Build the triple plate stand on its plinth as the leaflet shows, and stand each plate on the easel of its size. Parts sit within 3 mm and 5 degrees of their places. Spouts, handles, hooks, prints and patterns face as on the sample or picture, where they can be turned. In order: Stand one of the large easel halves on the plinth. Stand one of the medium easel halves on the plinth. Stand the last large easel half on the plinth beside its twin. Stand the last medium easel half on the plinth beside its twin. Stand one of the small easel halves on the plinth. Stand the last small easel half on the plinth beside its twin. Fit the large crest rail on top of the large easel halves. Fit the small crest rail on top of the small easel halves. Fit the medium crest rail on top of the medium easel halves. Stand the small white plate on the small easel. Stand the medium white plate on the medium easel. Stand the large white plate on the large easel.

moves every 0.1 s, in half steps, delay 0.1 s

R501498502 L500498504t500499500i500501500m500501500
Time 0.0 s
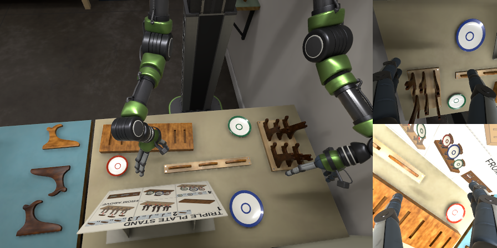C563 R473691310503594467436477427126t500425646i512574647m488574647e476631401 L615676293491599486400492505126t500575645i512426647m488426647e613606381

R504502509 L507498508499496498500t500491500i500509500m500509500
R507508523 L517498517499492498500t500488500i500512500m500512500
R515518546 L537498529498484494500t500489500i500511500m500511500
R524528568 L557498543495476493500t500489500i500511500m500511500
R531538587 L571498552494468489500t500489500i500511500m500511500
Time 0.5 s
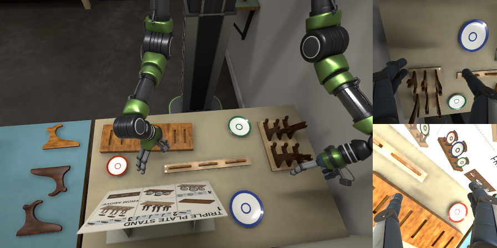C563 R474693313503594467436477427126t500425646i512574647m488574647e477632403 L619676295494599485400493500107t500563646i512439647m488439647e613609384

R533540592 L577498556494466489500t500489500i500511500m500511500
R528536584 L569498551495468491500t500489500i500511500m500511500
R520528565 L554498541497476493500t500489500i500511500m500511500
R514520542 L535498525498484494500t500489500i500511500m500511500
L518500513t500489500i500511500m500511500
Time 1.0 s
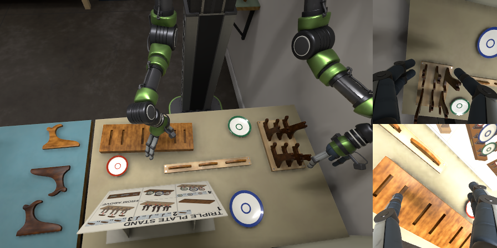C563 R480700329503594467436477427126t500425646i512574647m488574647e480636419 L632675304503598482402499480073t500546646i512455647m488455647e614619397

Lt500489500i500512500m500512500
R500500504 Lt500488500i500512500m500512500
Lt500488500i500512500m500512500
Lt500487500i500513500m500513500
Lt500495499i500504499m500504499
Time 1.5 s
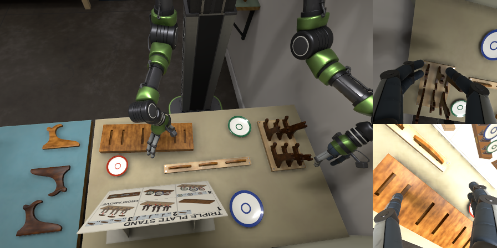C563 R480701331503594467436477427126t500425646i512574647m488574647e481636422 L634676305504598481403500477039t500528646i512472647m488472647e614621399

Lt500484495i500512497m500512497
L500496504t500497499i500503499m500503499
R499498503 Lt500488496i500510497m500510497
Lt500503502i500500501m500500501
R500498504 Lt500495499i500504500m500504500
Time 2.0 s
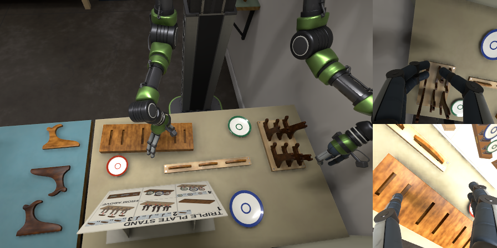C563 R480701331503594467436477427126t500425646i512574647m488574647e481636422 L634675305504598481403500478014t500515643i512484645m488484645e614621399

Lt500504502i500497502m500497502
Lt500504502
L499498503t500505502
B500500499
B499498493
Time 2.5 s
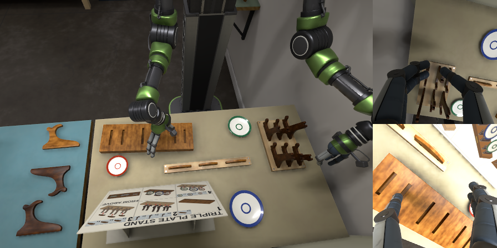C563 R480701331503594467436477427126t500425646i512574647m488574647e481636422 L634675305504598481403500478020t500519645i512482646m488482646e614621399

B496496481
B493493467
B491490454
B489487443
B487485433
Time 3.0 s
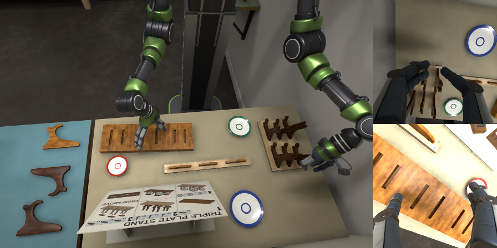C563 R464701340500594467429477434126t500425646i512574647m488574647e475636429 L614676298502598481401500488021t500520646i512481646m488481646e606621395

B485484426
B484484422
B484483420
B484483419
L501498504 B484483421
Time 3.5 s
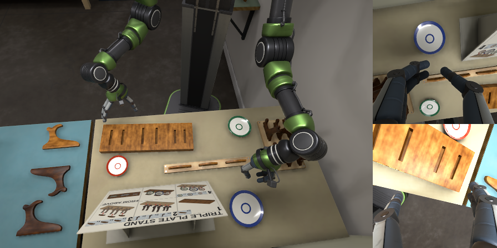C563 R425701371491594468413477456126t500425646i512574647m488574647e460636452 L559675291497598481401500515021t500520646i512481646m488481646e578621386

B485485426
B487486433
B489488442
B491490453
B494493466
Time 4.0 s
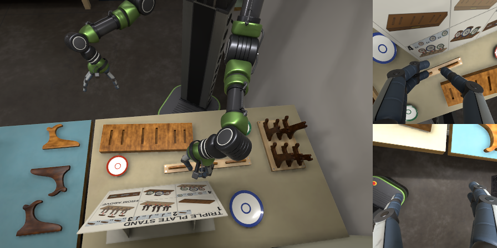C563 R399701406484594471405477477126t500425646i512574647m488574647e452636478 L510675297493598482407500538021t500520646i512481646m488481646e550621384

B496495479
hold
hold
hold
hold
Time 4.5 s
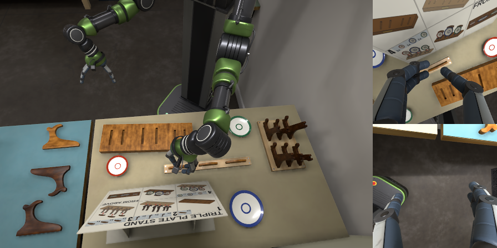C563 R395701414482594472404477482126t500425646i512574647m488574647e451636485 L500675299492598483409500542021t500520646i512481646m488481646e542621385

hold
hold
L513486506500498500500
L529476508497496499500
L562470511496492500500
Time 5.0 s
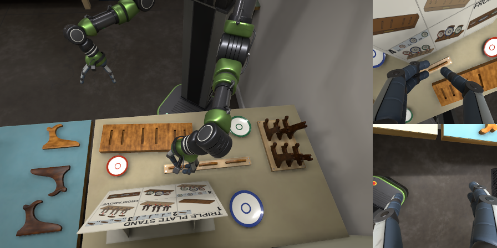C563 R395701414482594472404477482126t500425646i512574647m488574647e451636485 L500675299492598483409500542021t500520646i512481646m488481646e542621385

L592468516495488498500
L622472522493482498500
L640472526492480497500
L650476529492478497500
L652478528492478495500
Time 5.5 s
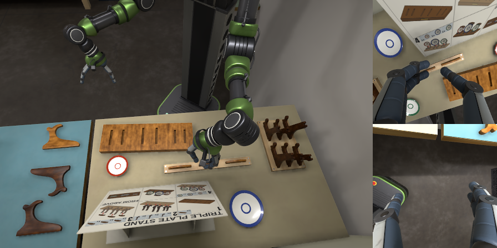C563 R395701414482594472404477482126t500425646i512574647m488574647e451636485 L518669302494597478406502534021t500520646i512481646m488481646e549626393

L652478528492478495500
L651478526492478495500
L651474526492478497500
L650472524492478497500
L650468524494478496500
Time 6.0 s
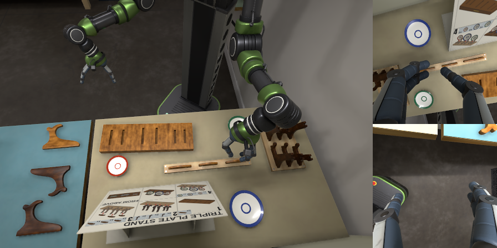C563 R395701414482594472404477482126t500425646i512574647m488574647e451636485 L551665307501596472402506518021t500520646i512481646m488481646e558631403

L650466522494476496500
L650462522494476496500
L649462520494476496500
L651470520494476496500
L649488520496476495500
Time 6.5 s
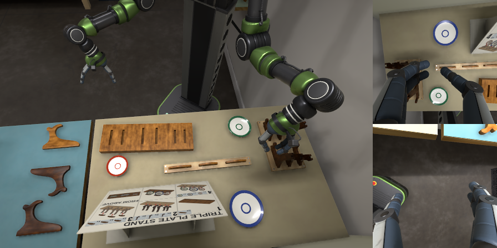C563 R395701414482594472404477482126t500425646i512574647m488574647e451636485 L582658311508594468400509502021t500520646i512481646m488481646e566631405

L640524519497478497500
L625560519497480497500
L596600515497484497500
L569624512497488497500
L540630508
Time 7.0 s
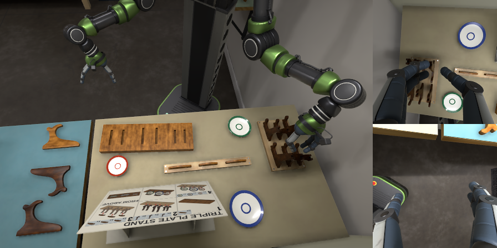C563 R395701414482594472404477482126t500425646i512574647m488574647e451636485 L607667314514594468401510487021t500520646i512481646m488481646e573630406

L519620506499496498500
L506594504
L501568504
L499540503
hold
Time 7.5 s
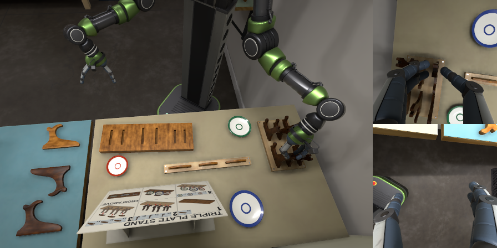C563 R395701414482594472404477482126t500425646i512574647m488574647e451636485 L611688315515593468402511485021t500520646i512481646m488481646e573631408

L499504503
hold
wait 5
L497496503t500495500i500505500m500505500
L495494504
Lt500495500i500505500m500505500
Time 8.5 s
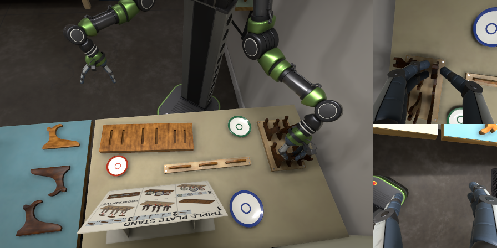C563 R395701414482594472404477482126t500425646i512574647m488574647e451636485 L611689315515593468402511485017t500518646i512483647m488483647e573631408

Lt500495500i500505500m500505500
Lt500495500i500505500m500505500
Lt500495500i500505500m500505500
Lt500499500i500501500m500501500
Lt500488494i500509496m500509496
Lt500477487i500518491m500518491
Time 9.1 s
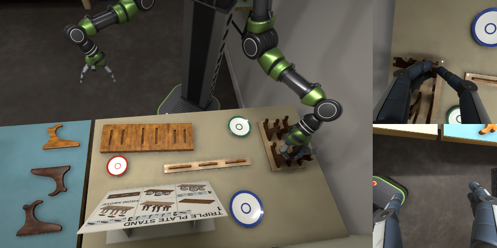C563 R395701414482594472404477482126t500425646i512574647m488574647e451636485 L610689315515593468402511485007t500512646i512489647m488489647e573631409

L499496503t500470480i500524487m500524487
L499480503t500472482
L491462505i500524487m500524487
L459450511
L421448517498500501500
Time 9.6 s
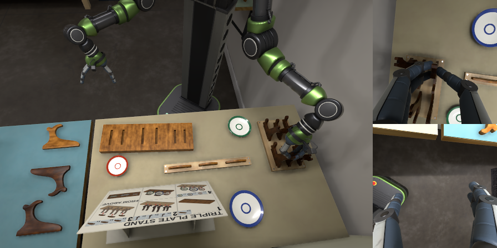C563 R395701414482594472404477482126t500425646i512574647m488574647e451636485 L610687315515593468402511485003t500509644i512490646m488489646e573631409

L381454524
L356462527498502501500
L342472530
L339478531500504500500
L339484531
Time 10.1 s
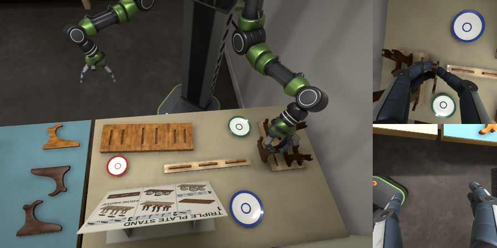C563 R395701414482594472404477482126t500425646i512574647m488574647e451636485 L588678318515593467402511486003t500509644i512490646m488489646e563635418

L341486531
L340490529498502501500
L338490530
L338492530498504501500
L339492531
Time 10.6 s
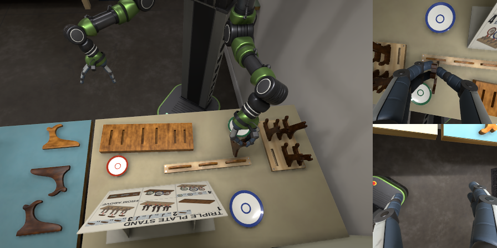C563 R395701414482594472404477482126t500425646i512574647m488574647e451636485 L556676324516593466402512487003t500509644i512490646m488489646e556637430

L339494531499504503500
L339494531
L339496531
L339496531
L338498530499504503500
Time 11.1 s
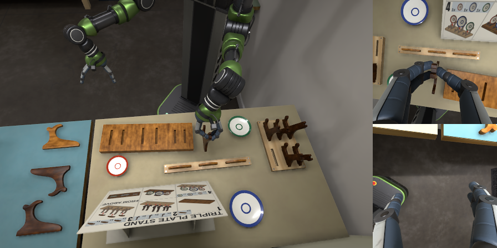C563 R395701414482594472404477482126t500425646i512574647m488574647e451636485 L527675329515593466401512488003t500509644i512490646m488489646e554637433

L338500530t500473484i500525487m500525486
L338502530
L341506531
L348510528500504500500
L364518526
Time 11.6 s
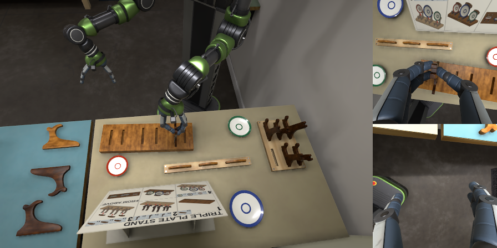C563 R395701414482594472404477482126t500425646i512574647m488574647e451636485 L491675335514593465401511490003t500509644i512490646m488490646e548636427

L400526519
L438532513
L473526508
hold
hold
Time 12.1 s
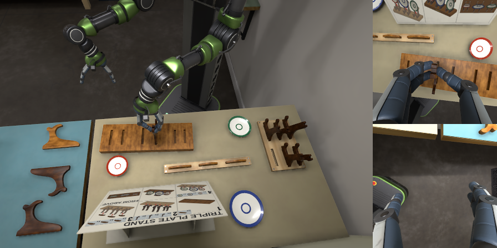C563 R395701414482594472404477482126t500425646i512574647m488574647e451636485 L471680338514593465401512491003t500509644i512490646m488490646e540635421

hold
hold
hold
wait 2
Lt500474485i500525486
L504498500
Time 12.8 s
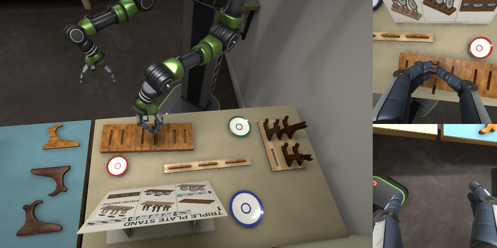C563 R395701414482594472404477482126t500425646i512574647m488574647e451636485 L471681338514593465401511491003t500509644i512490646m488490646e541635421

hold
hold
hold
L503502503
L505504507
hold
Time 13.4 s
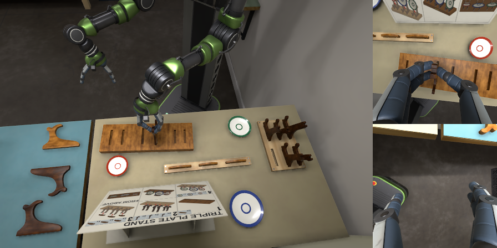C563 R395701414482594472404477482126t500425646i512574647m488574647e451636485 L471681338514593465401511491003t500510644i512490646m488490646e541635422

L504502505
L501502502
L501506502
L501508502
L501508502
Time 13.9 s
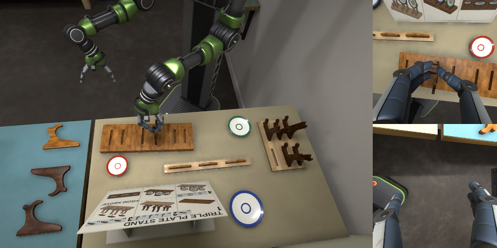C563 R395701414482594472404477482126t500425646i512574647m488574647e451636485 L471683339514593465401512491003t500510644i512490646m488490646e541635422

L501508504
hold
L504508505
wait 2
L503500503
L503496501
L503490501
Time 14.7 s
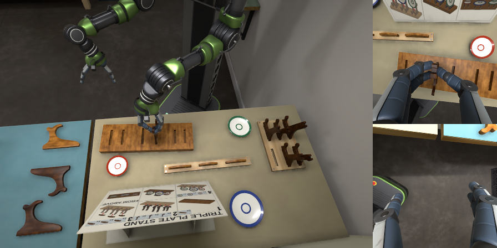C563 R395701414482594472404477482126t500425646i512574647m488574647e451636485 L471683339514592464401511491003t500510644i512490646m488490646e541635422

L502486499
hold
hold
hold
L501496502
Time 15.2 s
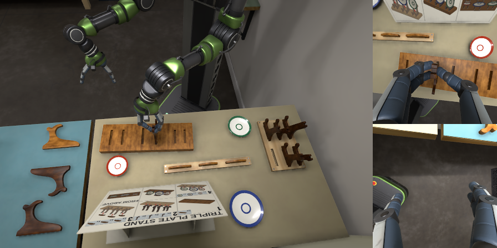C563 R395701414482594472404477482126t500425646i512574647m488574647e451636485 L471681339514593465401511491003t500510644i512490646m488490646e541635422

hold
L501498502
hold
hold
L501502502
L499504503
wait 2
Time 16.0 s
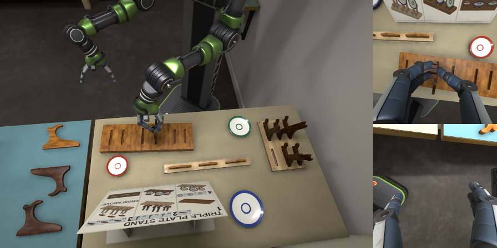C563 R395701414482594472404477482126t500425646i512574647m488574647e451636485 L471682339514593465401512491003t500510644i512490646m488490646e541635422

L500502500
L502504499
L503506501
L503506503
L501508504
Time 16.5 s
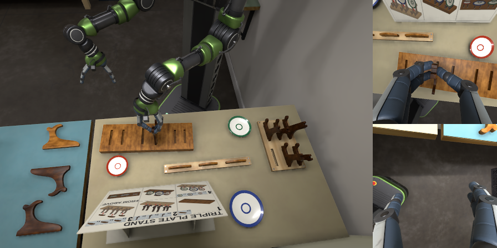C563 R395701414482594472404477482126t500425646i512574647m488574647e451636485 L471683339514593465401511491003t500510644i512490646m488490646e541635422

L501508504
Lt500475486i500526486m500525486
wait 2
L503502503
L503494501
L503490501
